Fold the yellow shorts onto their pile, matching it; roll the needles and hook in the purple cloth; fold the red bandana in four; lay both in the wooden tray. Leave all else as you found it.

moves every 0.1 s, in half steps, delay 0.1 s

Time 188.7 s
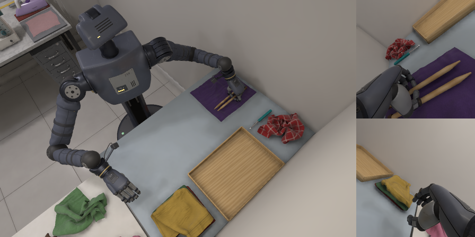C561 R437728291540586469568450447035t516522624i521572625m504572625r488572621l473575609e333736340 L561756421502600497432504573001t518466606i519443608m507455564r490457557l479459552e502742500

L500500500
hold
Lt501498499
Lt500499500i500501500
Lt500501500i500499500
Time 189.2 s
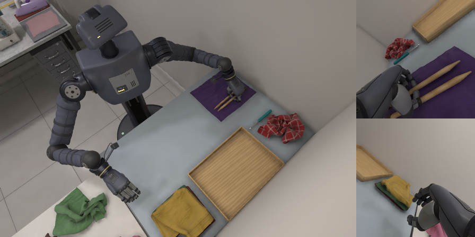C561 R437728291540586469568450447035t516522624i521572625m504572625r488572621l473575609e333736340 L561757421502600497432503573001t518466606i519443608m507455564r490457557l479459552e502742500

Lt500502500i500498500
Lt500504501i500497500
Lt500505501i500496500
Lt500505500i499494500m500501505r500500503l500501503
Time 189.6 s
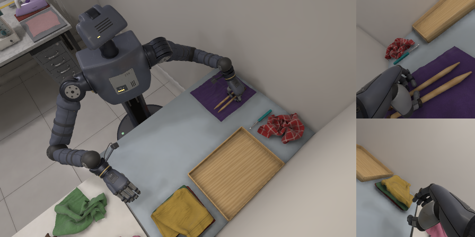C561 R437728291540586469568450447035t516522624i521572625m504572625r488572621l473575609e333736340 L561757421502600497432504573005t518469606i519441608m507455564r490457557l479459552e502742500

L500500500t500505500m500500506r500502506
Lm500500506r500501504
Lm500500505r500500503l501502503
Lm500501504r500500502l501502503
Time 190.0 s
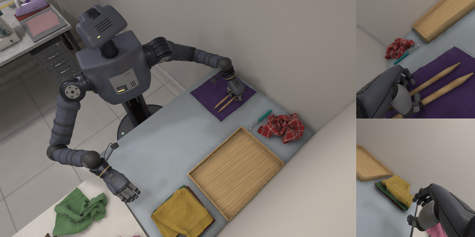C561 R437728291540586469568450447035t516522624i521572625m504572625r488572621l473575609e333736340 L561757421502600498432503573013t518474606i518435608m507456570r490459562l478460555e502742500

L502500499t499500500
Lr500500502l500500502
L500500497r500500502
Lt500499500m500500501
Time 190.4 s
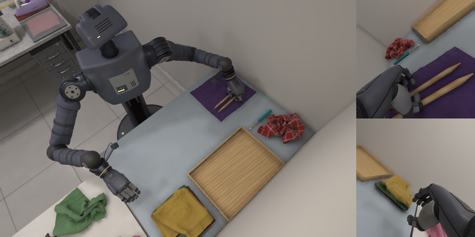C561 R437728291540586469568450447035t516522624i521572625m504572625r488572621l473575609e333736340 L562757421502600498432503573013t517474606i518435608m507457573r490459564l479462558e503742500

Lr500501501l500499501
Lt501499500r500501501
Lt501498500
hold
L500498500t500501500i500498500
L502490499
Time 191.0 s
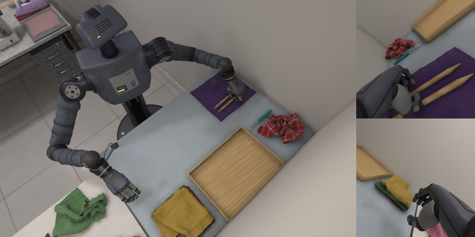C561 R437728291540586469568450447035t516522624i521572625m504572625r488572621l473575609e333736340 L562757421502600498432503573010t518472606i518435608m507457574r490460566l478461559e503742499

L502480499
L505474496500502500500
L510470490
L522474479500502500500
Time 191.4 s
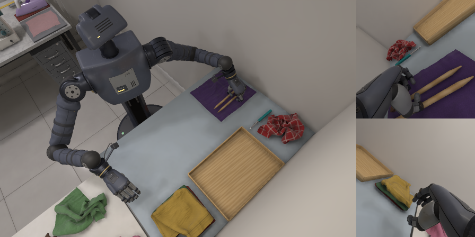C561 R437728291540586469568450447035t516522624i521572625m504572625r488572621l473575609e333736340 L562753421502600497433504574013t518473606i518433608m507457574r490460566l478461559e505741499

L534482465500504500500
L547488456
L554490448500502500500
L557492446500502500500
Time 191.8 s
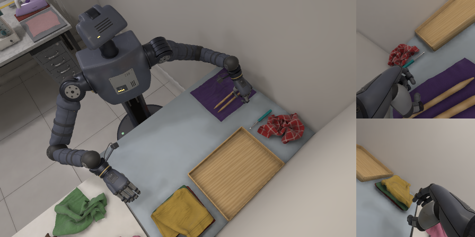C561 R437728291540586469568450447035t516522624i521572625m504572625r488572621l473575609e333736340 L569749414502600498434503575013t518473606i518433608m507457574r490460566l478461559e515736494

L555494447499502498500
L550498450499502498500
L547504453
L546506454497502500500
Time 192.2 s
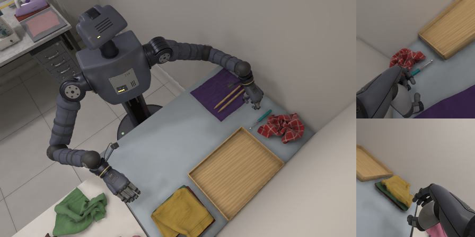C561 R437728291540586469568450447035t516522624i521572625m504572625r488572621l473575609e333736340 L581748403502600498435503576013t518473606i518433608m507457574r490460566l478461559e526729486

L546510454
L544512458500502500500
L537512463
L526510471
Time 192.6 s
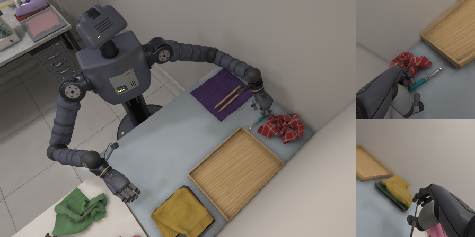C561 R437728291540586469568450447035t516522624i521572625m504572625r488572621l473575609e333736340 L591750393502600498436503577013t518473606i518433608m507457574r490460566l478461559e533725477

L516506481
L507502492
hold
hold
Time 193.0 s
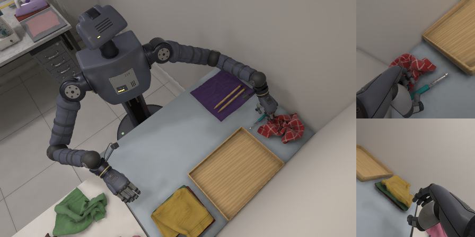C561 R437728291540586469568450447035t516522624i521572625m504572625r488572621l473575609e333736340 L595751389502600498437503577013t518473606i518433608m507457574r490460566l478461559e534725471

hold
L499504498
L500508497
L502514499
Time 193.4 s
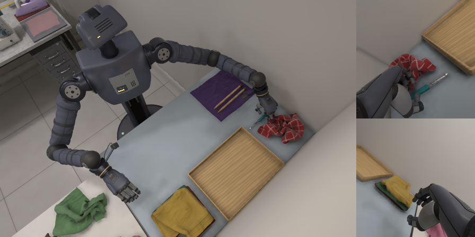C561 R437728291540586469568450447035t516522624i521572625m504572625r488572621l473575609e333736340 L595752389502600498437503577013t518473606i518433608m507457574r490460566l478461559e534725471

L502516499
L500518497
L499518498
L500520500
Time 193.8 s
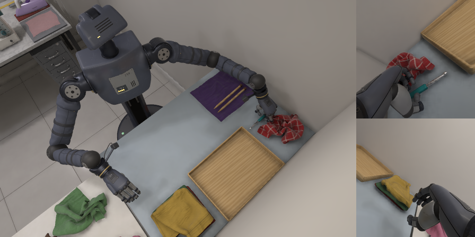C561 R437728291540586469568450447035t516522624i521572625m504572625r488572621l473575609e333736340 L595755388502600498437503577013t518473606i518433608m507457574r490460566l478461559e534727471

L500520500
L500516500
L500510500
L500504500
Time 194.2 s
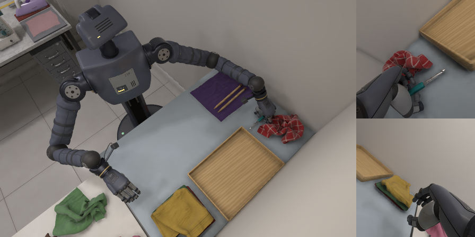C561 R437728291540586469568450447035t516522624i521572625m504572625r488572621l473575609e333736340 L595759388502600498437503577013t518473606i518433608m507457574r490460566l478461559e533728471

hold
hold
Lt500498500i500502500
Lt500495500i500506500
hold
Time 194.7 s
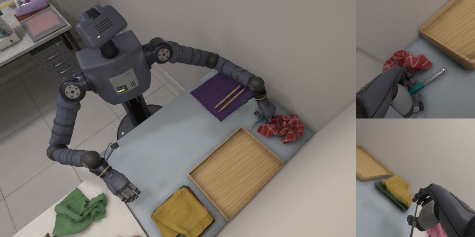C561 R437728291540586469568450447035t516522624i521572625m504572625r488572621l473575609e333736340 L595759388502600498437503577012t518472606i518434608m507457574r490460566l478461559e533728471

Li501506500
Lt500498500i501506500
Li501506500
Lt500501500i500501499
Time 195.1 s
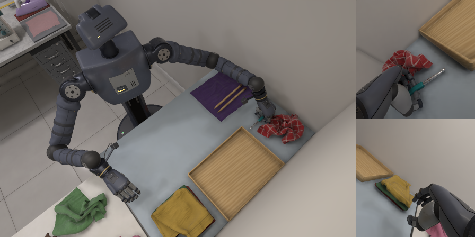C561 R437728291540586469568450447035t516522624i521572625m504572625r488572621l473575609e333736340 L595759388502600498437503577004t518468607i518441609m507457574r490460566l478461559e533728471

Lt500498499i500504498m500500499r500500499
Lt501494498i501506497m500500497r500500497l501500497
hold
Lt500495498m500500497r500500497
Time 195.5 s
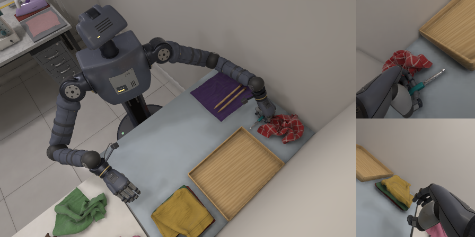C561 R437728291540586469568450447035t516522624i521572625m504572625r488572621l473575609e333736340 L595759388502600498437503577003t518468607i518443608m507457572r490460564l479461558e533728471

Li501506497m500500497r500500497l501500498
Lm500500497l501500498
Li501507497m500500497r500500497l500500498
L500496500m500500497r500500497l500500498
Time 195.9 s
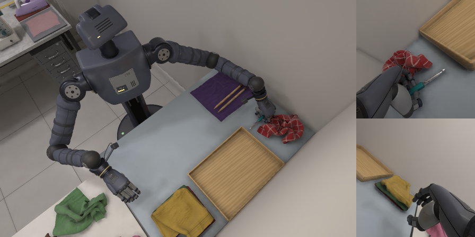C561 R437728291540586469568450447035t516522624i521572625m504572625r488572621l473575609e333736340 L595759388502600498437503577002t518467607i518443609m507457569r490460561l479461555e533728471

L498488501
L498482501t500495497m500500497r500499497l500499498
L498480501
L500480500
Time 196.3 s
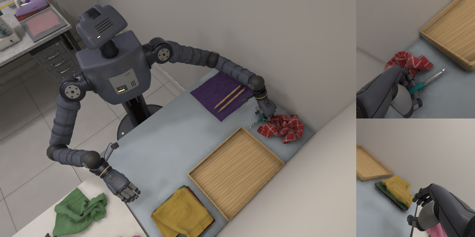C561 R437728291540586469568450447035t516522624i521572625m504572625r488572621l473575609e333736340 L595757388502600498437503577002t518467607i518443609m507457565r491459558l479460553e533727471

L501480502m500499498r499499499l500499499
L500486503
hold
Lm500499499r500499499l500499499
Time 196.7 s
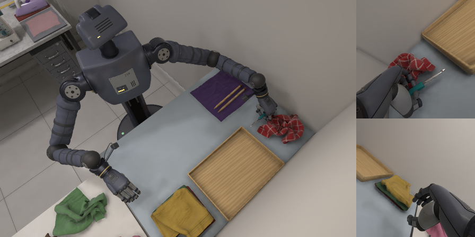C561 R437728291540586469568450447035t516522624i521572625m504572625r488572621l473575609e333736340 L595753389502600498437503577003t518467607i518443609m507456563r490458557l478459552e534726471

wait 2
L497498502
L492496506
L482494516
L473492527
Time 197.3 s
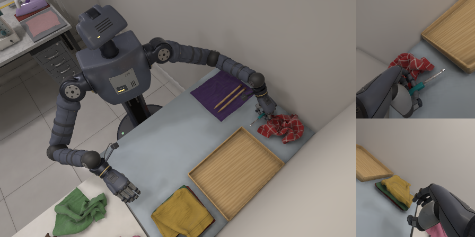C561 R437728291540586469568450447035t516522624i521572625m504572625r488572621l473575609e333736340 L594753390502600498437503577003t518467607i518443609m507455562r490458556l478458551e534726472

L465492536
L460492540500498500500
L456492542
L455494543
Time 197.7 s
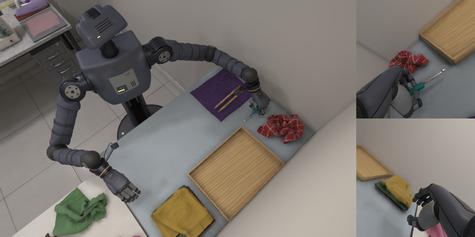C561 R437728291540586469568450447035t516522624i521572625m504572625r488572621l473575609e333736340 L586751397502600497436504577003t518467607i518443609m507455562r490458556l478458551e530726482

L456498545500498500500
L454500546
L450500547501498502500
L448500548501498502500
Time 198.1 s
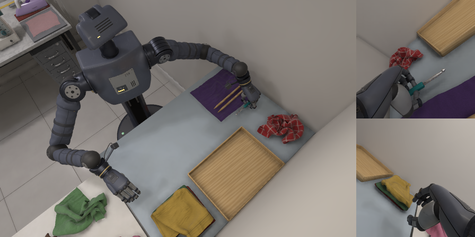C561 R437728291540586469568450447035t516522624i521572625m504572625r488572621l473575609e333736340 L576751407503600497435504576003t518467607i518443609m507455562r490458556l478458551e522730491

L450502547501496502500
L452502546
L454502542
L459504538500498500500
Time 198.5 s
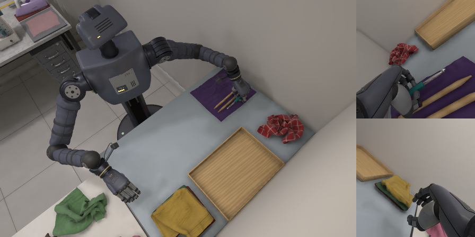C561 R437728291540586469568450447035t516522624i521572625m504572625r488572621l473575609e333736340 L565751417502600497433504574003t518467607i518443609m507455562r490458556l478458551e512736498

L467510529
L478516521501498502500
L487518512
L492520506
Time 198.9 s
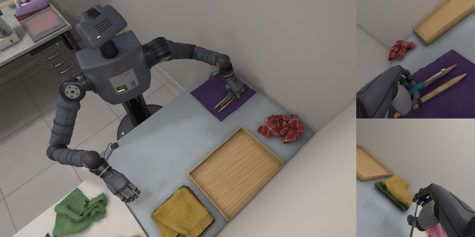C561 R437728291540586469568450447035t516522624i521572625m504572625r488572621l473575609e333736340 L559753423502600497432503573003t518467607i518443609m507455562r490458556l478458551e503740502

L497514502
hold
L500500500
hold
Li501506497r500499500
Lt500498499i500503499
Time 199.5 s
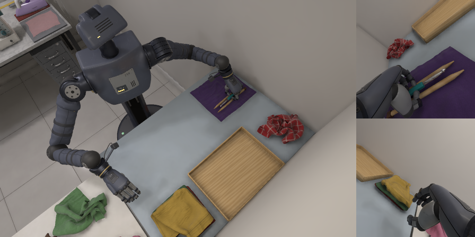C561 R437728291540586469568450447035t516522624i521572625m504572625r488572621l473575609e333736340 L558756423502600497432503573003t518467607i518443609m507455562r490458556l478458551e500741503

Lt500501500i500499500r500501500
Lt500502500i500498500r500501500
Lt500504501i500497499
Lt500504500i500496499
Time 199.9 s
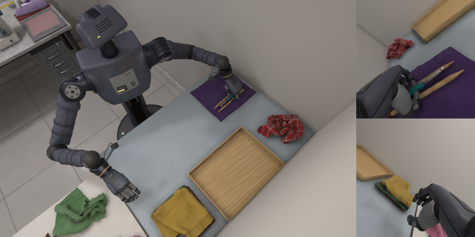C561 R437728291540586469568450447035t516522624i521572625m504572625r488572621l473575609e333736340 L558756423502600497432503573005t518468607i518441610m507455562r490458556l478458551e500741503

Lt500505500i499493499m500501504r500501502l500501501
Lt500501499m500501506r500501506l501502505
Lr500501505l500502504
Li500500499m499500506l501502504
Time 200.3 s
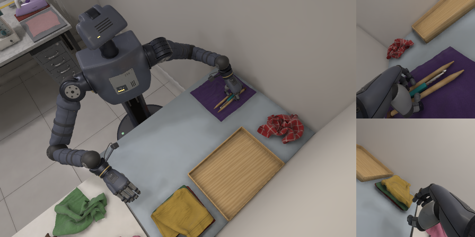C561 R437728291540586469568450447035t516522624i521572625m504572625r488572621l473575609e333736340 L558756423502600497432503573013t518473607i517435608m507456566r490459558l478459552e500741503

Lm499500506r500500502l500501504
Lr500500502l501500504
Lm500500502r500500502
Lm500500501r500500502
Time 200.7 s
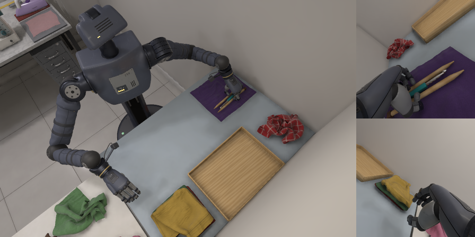C561 R437728291540586469568450447035t516522624i521572625m504572625r488572621l473575609e333736340 L558756423502600497432503573012t518472606i517434607m506456573r490459562l478461558e500741503

Lr500500502l500500501
Lm500500501r500500502
L497492500
L497480500
L498472497
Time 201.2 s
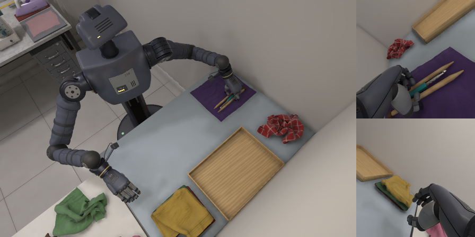C561 R437728291540586469568450447035t516522624i521572625m504572625r488572621l473575609e333736340 L558755423502600497432503573011t518472606i517434607m506456574r490459565l479461560e501740503

L498472497
L496472498
L496470498
L497480500
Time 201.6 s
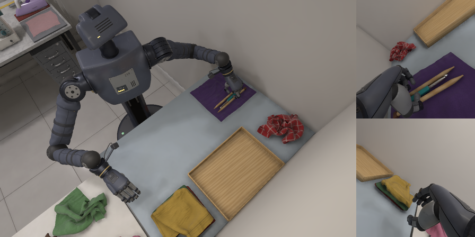C561 R437728291540586469568450447035t516522624i521572625m504572625r488572621l473575609e333736340 L557748423502600497432503573011t518472606i517434607m506456574r490459565l479461560e504739503

L499492498
hold
L500500500
hold
R500494500 L500496500
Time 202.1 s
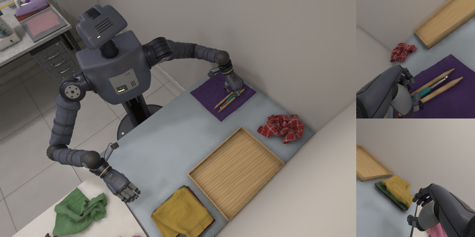C561 R437728291540586469568450447035t516522624i521572625m504572625r488572621l473575609e333736340 L557746423502600497432503573011t518472606i517434607m506456574r490459565l479461560e505738502

R500484500e502484499 L500484500e500482503
R500472500e501468502 L500470500e497466502
R500460500e501458502 L500458500e497456502
R498450501e502454496 L498450501e502454499
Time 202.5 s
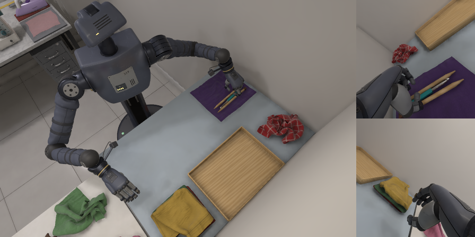C561 R437723291540586469568450447035t516522624i521572625m504572625r488572621l473575609e333732340 L557742423502600497432503573011t518472606i517434607m506456574r490459565l479461560e505734502

R500446500e502452493 L500448500e504454499
R500450500e502454496 L500450500e503456500
R500456500e502458499 L500456500e500458500
R500458500e500458500 L500458500e498458501
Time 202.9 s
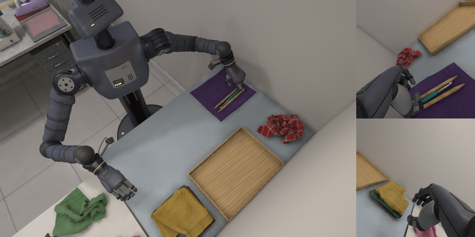C561 R437712291540587469568450447035t516522624i521572625m504572625r488572621l473575609e334722339 L557731423502600497432503573011t518472606i517434607m506456574r490459565l479461560e506724502

R500460500e500458500 L500460500e498458501
R500460500e500458500 L500462500e498460501
R500460500e500460500 L500460500e498460501
R500458500e500458500 L500460500e498460501
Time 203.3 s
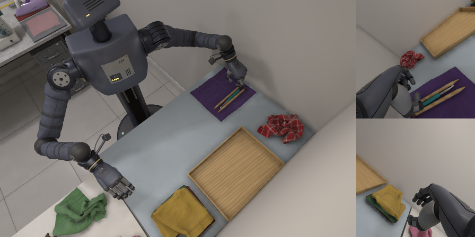C561 R437703291540586469568450447035t516522624i521572625m504572625r488572621l473575609e334713339 L557722423502600497432503573011t518472606i517434607m506456574r490459565l479461560e506715502

R500458500e500458500 L500458500e500458500
R500460500e500458500 L500460500e498460501
R500466500e500462503 L500466500e496462501
R498478501e498472507 L500478500e491470502
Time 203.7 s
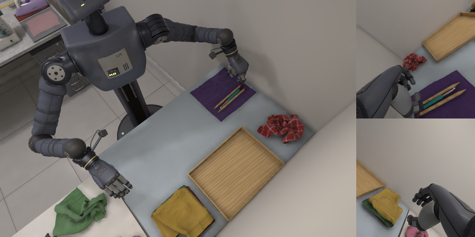C561 R437695291540586469568450447035t516522624i521572625m504572625r488572621l473575609e334704339 L557713423502600497432503573011t518472606i517434607m506456574r490459565l479461560e506706502

Re498486504
R500500500
hold
hold
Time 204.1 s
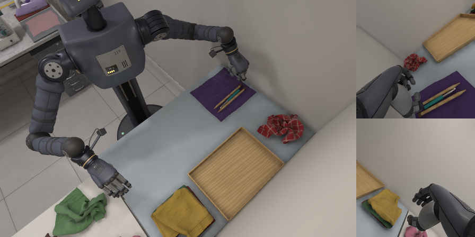C561 R437693291540586469568450447035t516522624i521572625m504572625r488572621l473575609e333701340 L557712423502600497432503573011t518472606i517434607m506456574r490459565l479461560e505703502

hold
B498500501
B488500505
B472500512
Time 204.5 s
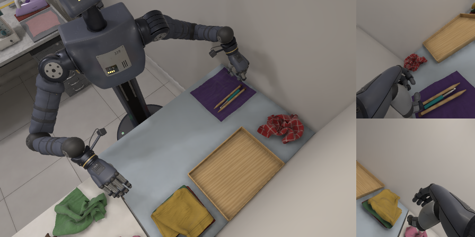C561 R437693292540587470569450447035t516522624i521572625m504572625r488572621l473575609e333701340 L557712423502600498432503573011t518472606i517434607m506456574r490459565l479461560e505703503

L496496508499500498500 B458499517
B453499520
B456499518
B467500512
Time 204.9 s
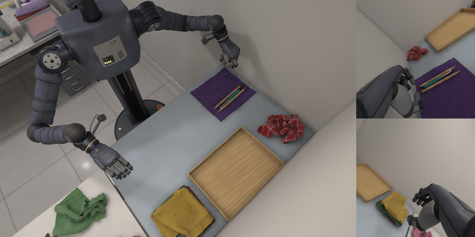C561 R436692310542586471571449451035t516522624i521572625m504572625r488572621l473575609e330701350 L548711448503600497428504570011t518472606i517434607m506456574r490459565l479461560e494703521

L504504489 B483500505
hold
hold
hold
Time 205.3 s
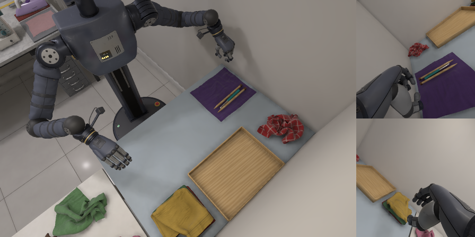C561 R435693315542586472572450452035t516522624i521572625m504572625r488572621l473575609e328701357 L545712454503600497427504569011t518472606i517434607m506456574r490459565l479461560e488703531

hold
hold
hold
hold
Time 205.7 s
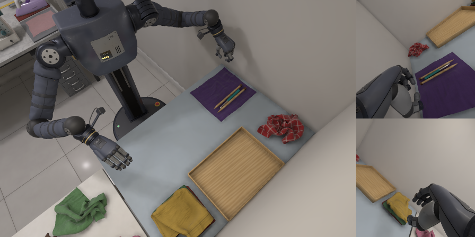C561 R435693315542586472572450452035t516522624i521572625m504572625r488572621l473575609e328701356 L545712455503600497427504568011t518472606i517434607m506456574r490459565l479461560e488703530

hold
hold
hold
Lt500502503i500497505m500500503r500500501
